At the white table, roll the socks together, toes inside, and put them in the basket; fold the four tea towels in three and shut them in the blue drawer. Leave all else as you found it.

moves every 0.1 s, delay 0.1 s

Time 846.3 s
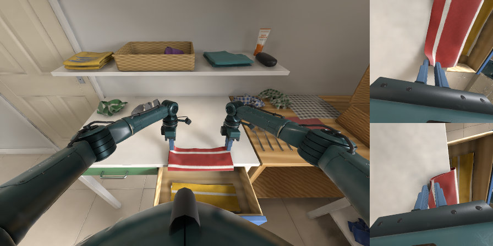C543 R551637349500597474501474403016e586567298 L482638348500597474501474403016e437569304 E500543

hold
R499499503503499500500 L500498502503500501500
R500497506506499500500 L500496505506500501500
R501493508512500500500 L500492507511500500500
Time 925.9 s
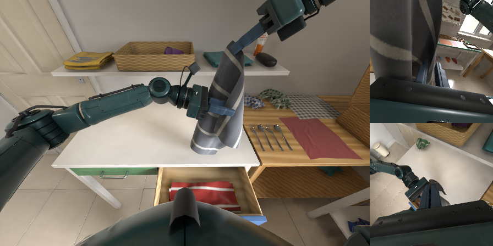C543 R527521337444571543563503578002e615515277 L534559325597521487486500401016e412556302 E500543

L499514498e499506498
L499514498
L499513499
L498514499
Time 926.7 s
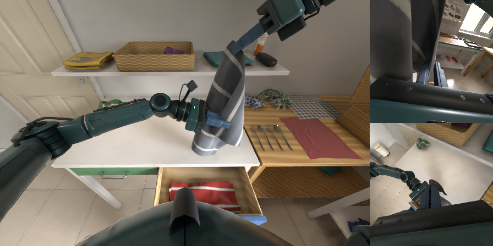C543 R527521337444571543563503578002e615515277 L533571324597521487486500401013e411563300 E500543

L497514499
L497514500
L497514500
L497513499
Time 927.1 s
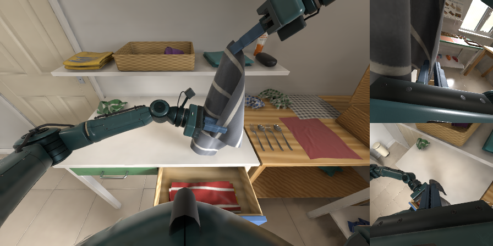C543 R527521337444571543563503578002e615515277 L532576323597521487486500401013e410567298 E500543

L497513499e497505496
L497512499e498504497
L498510499
L499506499
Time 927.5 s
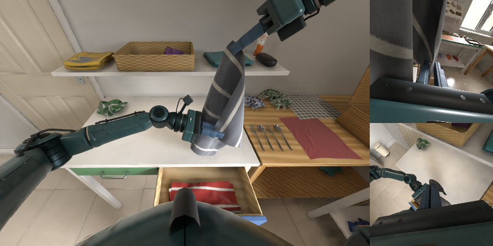C543 R527521337444571543563503578002e615515277 L530582323597521487486500401013e410570296 E500543

L499502500
hold
hold
hold
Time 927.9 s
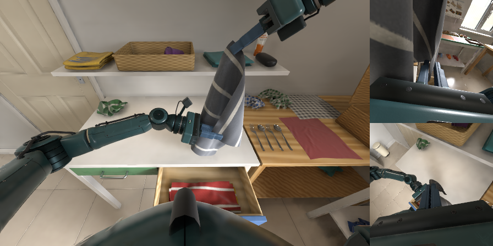C543 R527521337444571543563503578002e615515277 L530583323597521487486500401013e409571296 E500543

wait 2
L499500500500500500497
L496499500500500500508
L495499501
L494499501
L494500501500499500494
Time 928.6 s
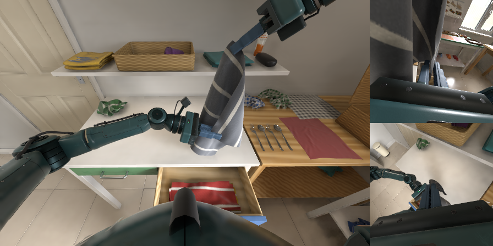C543 R527521337444571543563503578002e615515277 L529583323597521487486500401011e408571295 E500543

L495500500500500500494
L496500500500500500500
L498500500500500500505
hold
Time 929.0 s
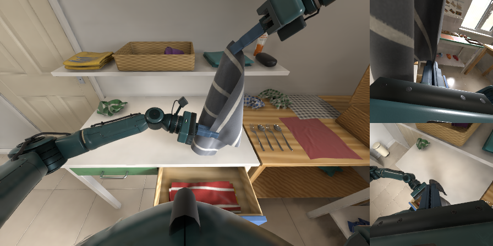C543 R527521337444571543563503578002e615515277 L527583323597521487487500401002e407571294 E500543

hold
L500500500500500500495
hold
hold
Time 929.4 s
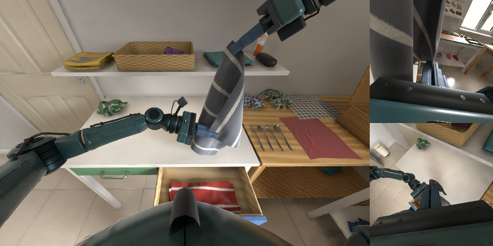C543 R527521337444571543563503578002e615515277 L526583323597521487487500401002e407571294 E500543

hold
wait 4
R501501499499502500500 L498498500501500501500
R502501497498505500500 L495496499501499502500
R505502494497510500500 L491494497501499505500
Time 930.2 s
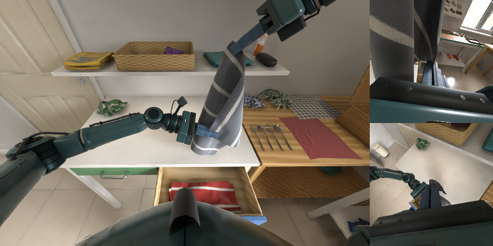C543 R527521337445571543564503576002e615515277 L526583323597522488487501401002e406570294 E500543

R507503492496513501500 L487492496501498507500
R508504491494516502500 L485489495502498508500
R509504491494517501500 L484489495502498508500e484469501
R508504491494517501500 L484488495502498508500e485468500
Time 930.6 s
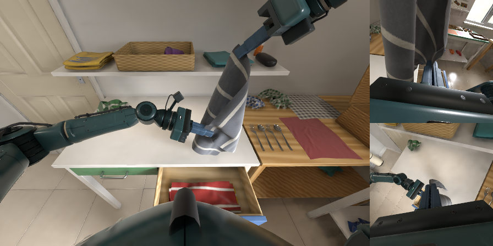C543 R530522334453573549578509562002e616514275 L520579321595531491490502401002e401562295 E500543

R509504491494517501500 L484488495501498508500e485469498
R509504490493517501500 L484489495501498509500
R509504490494518501500e500491494 L484489495502498509500
R508504490494517501500e499491495 L484489495502498508500
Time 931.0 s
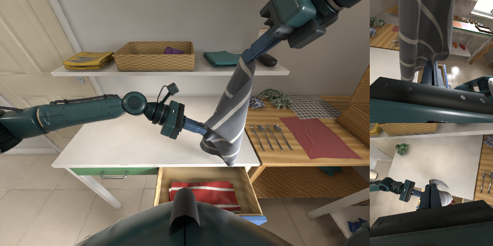C543 R534524330464577552591515539002e616512273 L514574319590543495493503400002e395549294 E500543

R508504491494517502500e499492496 L484489495502498508500
R508506491493517503500 L485489495502498509500
R508507491493517504500 L486489495502498509500
R508508491493516505500 L488491496502498509500
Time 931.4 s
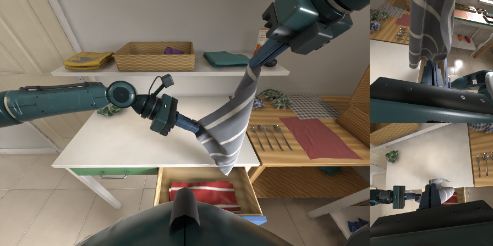C543 R537526326475581553597521514002e616509271 L507570317584554499495505400002e390538292 E500543

R508509492492515506500 L489491496502498509500
R508510492492515506500 L489491496503498509500
R508510492492515506500 L489491496503497508500
R508510492493516506500 L488491497503497509500
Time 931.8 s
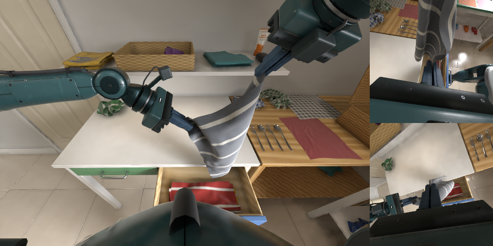C543 R540530323479585549595529490002e617509269 L502566316577564503497508400002e389529289 E500543

R508510492493516506500 L488491496502498509500
R508510492493516506500 L489491497502498509500
R508509492492515507500e505502493 L489491496503497509500
R508509492492515507500e505502492 L489491496503497509500
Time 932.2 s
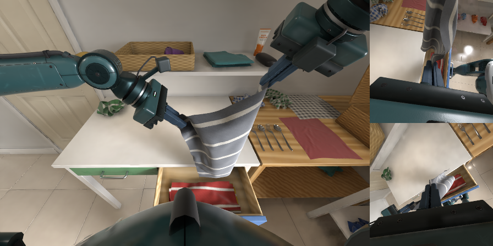C543 R544534319482588544587535465002e619511268 L497562314568573508500511401002e388522287 E500543

R508509492493515506500 L489491496502498509500
R508510492493516506500 L489491496502498509500e501483494
R508510493492516506500 L489491497503497509500e502482494
R507511493493516506500 L492494497503497509500e504484497
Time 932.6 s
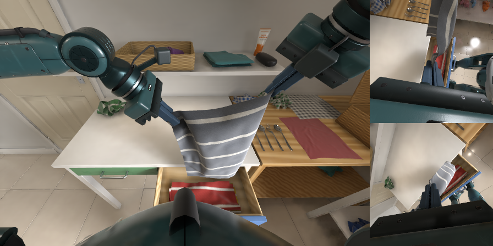C543 R547538316483591539573538443002e621512265 L492558313557581513502515401002e388515285 E500543

R506512495494516506500 L494497498502498509500e508485500
R505513497494516505500 L496500499501498509500
R504513498494516505500 L497500499501498510500
R504513497494516505500 L497500499502498510500
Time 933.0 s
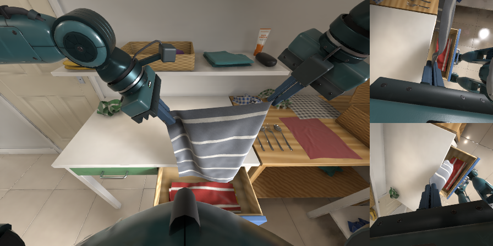C543 R550543314484593534555537425002e623514263 L490557312546587517503518402002e391509284 E500543

R504513497494517505500 L496499499502498510500
R504513497494517505500 L496500499502498509500
R504513497494516505500 L496500499501497509500
R504513497494516505500 L497500499501497510500
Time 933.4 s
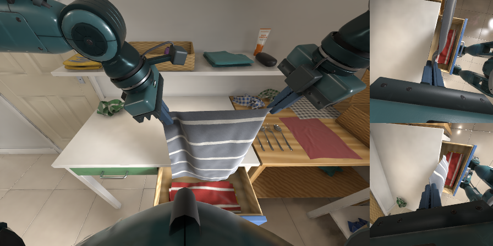C543 R551549313485594530532533411002e624516263 L488557311533592521503521402002e396504286 E500543

R504513497494516505500 L497500499502498510500
R504512497495516505500 L497500499502498509500
R504511497495515505500e503503494 L496500499501498508500
R503508498496511504500 L497500499501499506500
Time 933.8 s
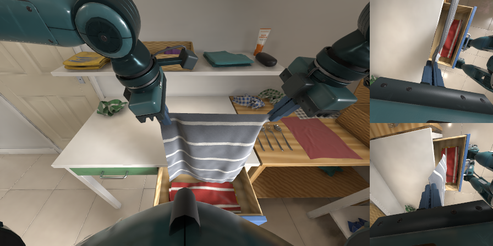C543 R553554312484595526508527404002e625519261 L487557311519595524503523403002e401499287 E500543

R502505499498507502500 L499500500501499504500
R501503499499503501500
hold
L499499500500500500500
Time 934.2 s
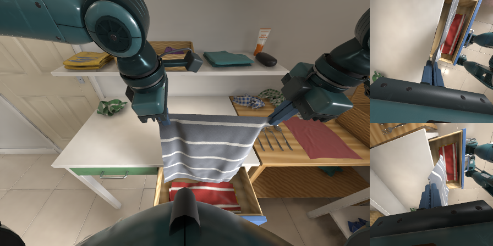C543 R554556311483596524499524403002e626520260 L487557311514596524503524403002e405496287 E500543

hold
hold
L500500500
hold
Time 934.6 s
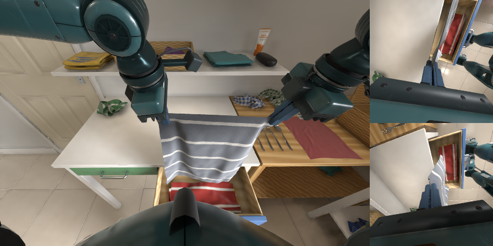C543 R554556311483596524499524403002e626520260 L486557311513596524503524403002e404496287 E500543

hold
hold
hold
hold
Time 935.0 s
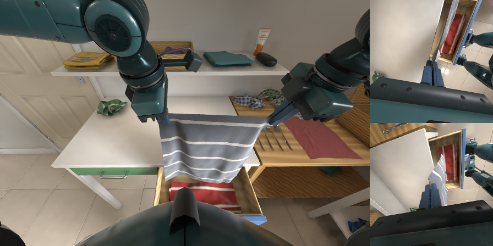C543 R554556311483596524499524403002e626520260 L487557311514596524503524403002e404496287 E500543

hold
hold
hold
hold
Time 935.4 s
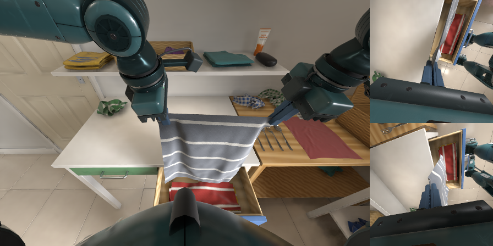C543 R554556311483596524499524403002e626520260 L487557311514596524503524403002e404496287 E500543

hold
hold
hold
hold
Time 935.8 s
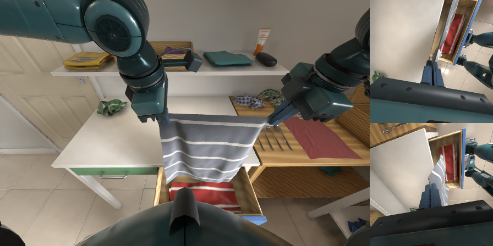C543 R554556311483596524499524403002e626520260 L487557311514596524503524403002e404496287 E500543

hold
hold
R501503501500501498500 L500504501500500502500
R501506501500501495500 L500509501501500504500
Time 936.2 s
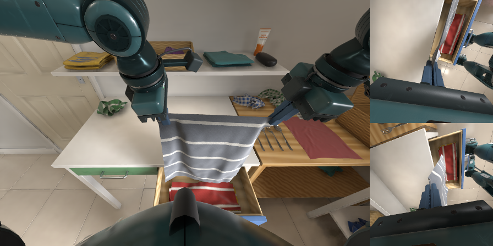C543 R554556311483596524499524403002e626520260 L487557311513596524503524403002e404496287 E500543

R500512502500501492500 L500517502501499507500e514496506
R500516504501501490500 L499523504501499509500e519496508
R500519510502501490500 L500524509502499508500e519500510
R500520515503501493500 L500523514503499505500e515504510
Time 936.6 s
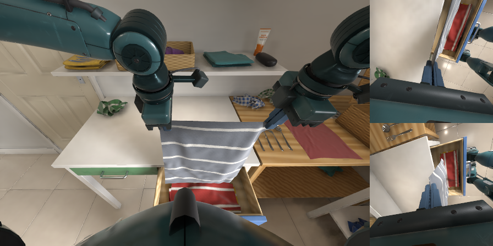C543 R554562313496597525500525403002e623518264 L486565312503597525501525403002e410495290 E500543

R500519520503501497500 L500521518503499502500
R500518523503500499500 L500519521503500501500
R500516525503500500500 L500515523503500500500
R500514526504500500500 L499513525503500500500
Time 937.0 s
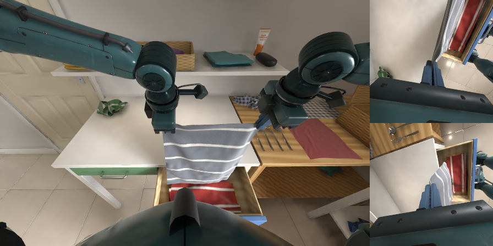C543 R554570321500596529501529404002e621518270 L487573320499596529500529404002e415498294 E500543

R500511527 L499511526503500500500
R500510527503500500500 L500510526503500500500
R500510528503500500500e493500511 L500508527503500500500e505506505
R500510529e492499511 L500508527503500500500e505505505
